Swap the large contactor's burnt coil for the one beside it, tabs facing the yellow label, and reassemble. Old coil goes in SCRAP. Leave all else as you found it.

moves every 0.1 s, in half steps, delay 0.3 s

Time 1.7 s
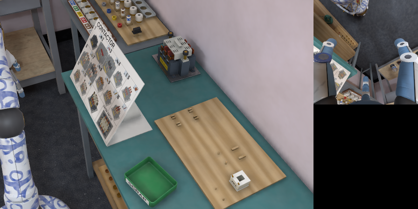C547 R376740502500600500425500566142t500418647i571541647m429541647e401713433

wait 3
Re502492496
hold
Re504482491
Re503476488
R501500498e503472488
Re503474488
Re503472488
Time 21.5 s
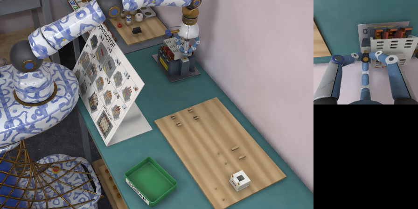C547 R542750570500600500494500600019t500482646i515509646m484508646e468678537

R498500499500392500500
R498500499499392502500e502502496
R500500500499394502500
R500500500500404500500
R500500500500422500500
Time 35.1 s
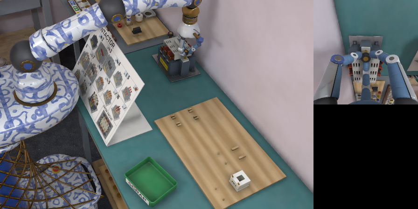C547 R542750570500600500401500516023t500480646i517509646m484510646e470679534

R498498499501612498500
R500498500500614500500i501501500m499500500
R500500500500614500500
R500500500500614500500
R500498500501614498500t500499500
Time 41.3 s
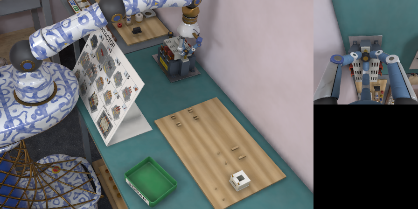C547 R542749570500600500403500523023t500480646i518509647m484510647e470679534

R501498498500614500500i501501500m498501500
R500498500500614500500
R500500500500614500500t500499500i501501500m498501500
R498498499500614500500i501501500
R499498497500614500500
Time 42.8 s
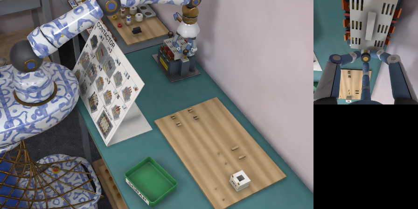C547 R542749570500600500599500483028t500478646i520511647m481512647e465678544

R500500500501598498500
R500498500501580498500
R500500500500546500500
R500500500500516500500
hold
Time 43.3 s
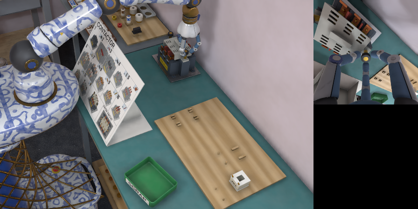C547 R542749571500600500542500409028t500478646i520511647m481512647e464679546

hold
R498498499500492500500t500502501i497499500m502498500
R499500497500482500500t500504501i495498500m504497500
R500500500500470500500t500505500
R500500500500456500500t500506500i498499500m504497500
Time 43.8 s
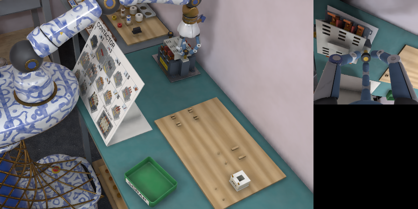C547 R542749571500600500530500405028t500478646i520511647m481511647e464679546

R500500500499436502500t500503499i497497499m503498499
R500500500499418502500t500506497i491493495m510496495
R501500498500404500500t500510495i486491492m515494492
R500500500500396500500t500511495i486491492m516493492
R500498500499392502500t500512494i484491491m517493491
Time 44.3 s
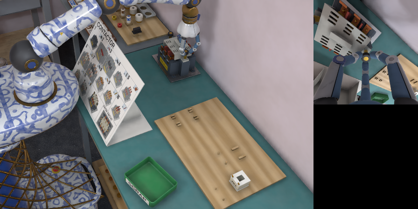C547 R541749570500600500566500425021t500482647i516510647m483508647e465679545

R500498500499390502500m518493491
R500498500500390500500t500512494i484490491
R500498500500392500500
R500498500499392502500
R500498500499392502500
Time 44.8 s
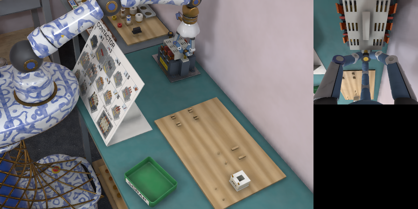C547 R541749570500600500599500513019t500483646i515509646m484508646e466678542

R500498500499390502500
R500500500499390502500
R499500502499392502500
R499498502500392500500
R499500502502390501500
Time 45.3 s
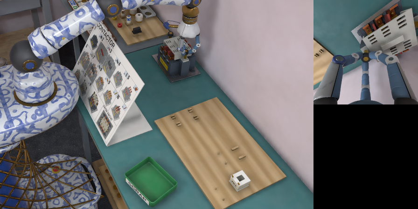C547 R542749570500600500543500590019t500483646i515509646m484508646e467678539

R499500502499390502500
R499500502499392502500e503504497
R499500502499392502500
R497500501500390500500i483492491m518494491
R498500499500392500500
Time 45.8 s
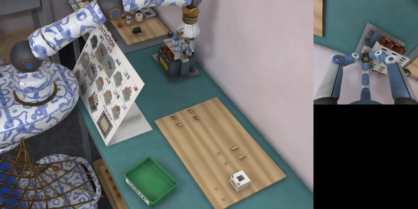C547 R542749570500600500447500585019t500483646i516509646m484508646e469678536

R498500499499404502500
R499500502499422502500
R497500501500454500500
R498500499
hold
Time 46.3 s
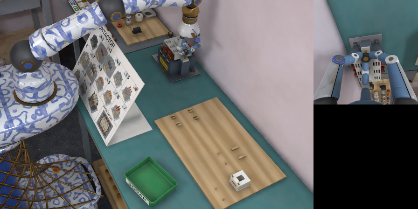C547 R542749570500600500400500507019t500483646i516509646m485508646e470679534

hold
R498500499500516500500t500506497i491496496m509497496
R497500501500534500500t500499500i499500500m501500500
R498500499500554500500i500501500m499500500
R500500500500572500500t500499500i501502500m498501500
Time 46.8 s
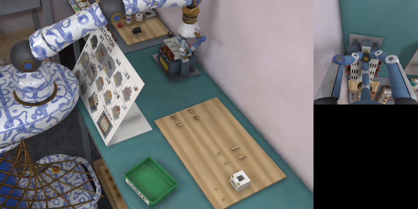C547 R542749570500600500400500495019t500483646i516509646m485508646e470678533

R500500500500590500500t500499500m498501500
R500500500500604500500t500498500i502502500m498501500
R500498500501612498500m498501500
R500498500501614498500t500499499
R498498499500614500500
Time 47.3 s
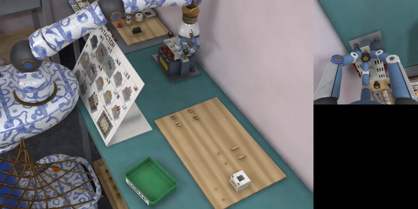C547 R542749570500600500417500555025t500479647i518510647m483510647e469678535

R500500500500614500500m499501500
R500500500500614500500
R500500500501614498500
R501500498501614498500t500499501
R500498500500614500500
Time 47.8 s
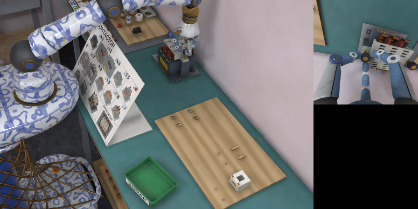C547 R542749571500600500506500600028t500478646i520511647m481511647e468678538

R500498500500614500500
R500500500501612498500
R499500497501612498500
R499498497500614500500
R500498500500614500500
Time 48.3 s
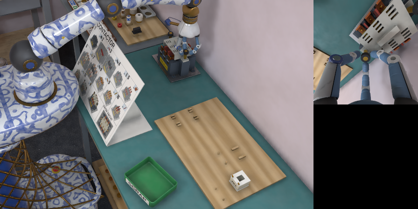C547 R542749570500600500590500544029t500477647i520511647m480511647e466678541

R502500501501614498500
R500500500501614498500
R500500500501610498500
R500498500500598500500
R500498500500580500500
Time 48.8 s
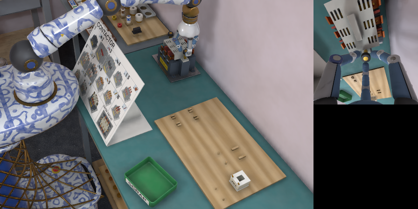C547 R542749570500600500583500445029t500477647i520511647m480511647e465679544

R500500500500546500500
hold
hold
hold
R500500500500492500500t500506500i495497500m504498500
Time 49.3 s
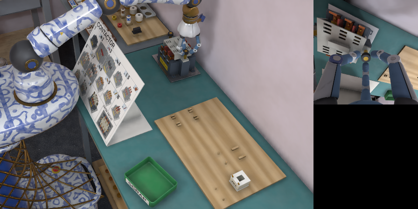C547 R542749571499600500530500405029t500477647i520511647m480511647e465679546

R500500500500484500500
R499500497500470500500t500506500i495497500m504497500
R499498497500456500500t500502499i498499499m501499499
R500500500500436500500t500506497i492496496m507497497
R500500500500418500500t500511494i486492492m513494493
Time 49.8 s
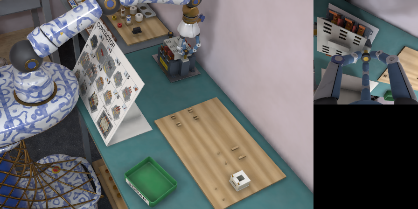C547 R542749570500600500538500407022t500482647i517509647m482510647e465679545

R500498500500404500500t500511495
R500498500499396502500t500512495i486491492m514493493
R500498500499392502500t500512494i485490491m515492492
R500500500500390500500t500513494i484489491m516491492e502498496
R498500499500390500500
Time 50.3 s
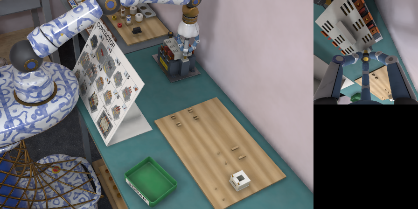C547 R542749570500600500589500454019t500483646i515509646m484509646e466678543

R498498499499392502500
R501498498499392502500
R500500500500392500500
R500500500500392500500
R500498500499390502500
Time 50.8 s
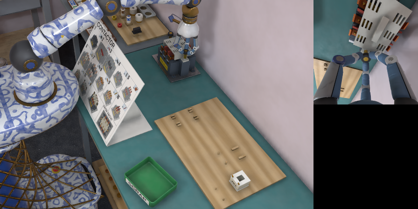C547 R542749570500600500587500550019t500483646i515509646m484509646e466678541

R500500500499390502500
R499500502499392502500
R497498501500392500500
R500498500500392500500
R500498500499390502500
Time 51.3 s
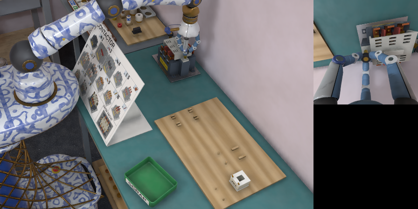C547 R542749570500600500504500600019t500483646i515509646m484509646e468678538

R500498500499390502500
R500498500500392500500
R498496499500394500500
R500498500499404502500
R500498500499422502500
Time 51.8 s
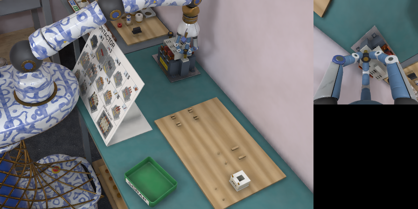C547 R542749570500600500418500557019t500483646i515509646m484509646e469678535

R500498500500454500500
hold
R500500500
hold
R500498500
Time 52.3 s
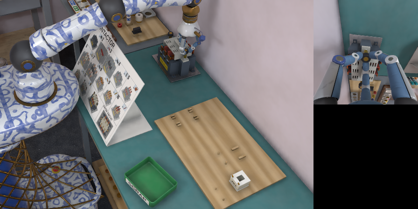C547 R542748570500600500400500494019t500483646i515509647m484509646e470678533

R498490499
R498480499
R500466500
R500458496500504500500
R500464474500524500500
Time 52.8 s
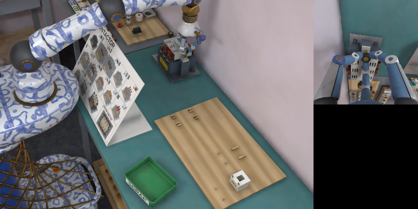C547 R542747570500600500400500494019t500483646i515509647m484509646e469678533

R500474448500546500500
R499492419502570501500
R499508400500588500500
R499518389500598500500
R498522386500602500500
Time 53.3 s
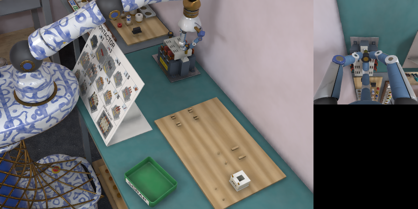C547 R542739563500600500402500518019t500483646i515509647m484509646e467671528

R498524386500604500500
R498524386500604500500
R498524386498602499500e493488475
R498522384498602499500e497492477
R498522386498602499500e502500475
